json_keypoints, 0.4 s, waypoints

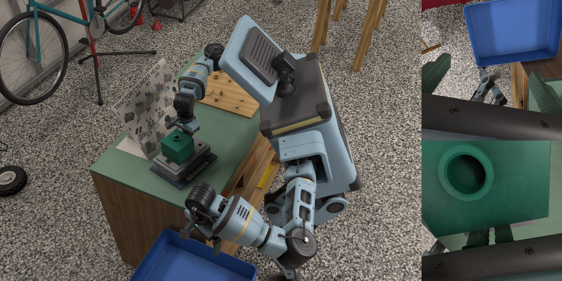R 488 -73 120, 0 0 -100, 79 -61 0, 9. L 374 512 257, 0 0 -100, 70 -72 0, 110. Base. Camera 277 1221 1399, 6 -71 -70, -100 -5 -4
{"right": {"points": [487.1, -73.6, 239.7, 476.1, -64.6, 119.7, 499.0, -82.2, 119.8]}, "left": {"points": [374.3, 511.6, 377.4, 419.5, 465.0, 257.3, 328.7, 558.1, 257.4]}, "base": [0.0, 0.0, 0.000]}

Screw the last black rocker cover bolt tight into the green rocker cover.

{"right": {"points": [487.8, -73.4, 223.7, 479.5, -67.4, 103.7, 495.5, -79.4, 103.7]}, "left": {"points": [373.5, 510.9, 377.6, 420.0, 464.7, 257.9, 329.2, 557.7, 257.3]}, "base": [0.2, 0.2, 0.000]}
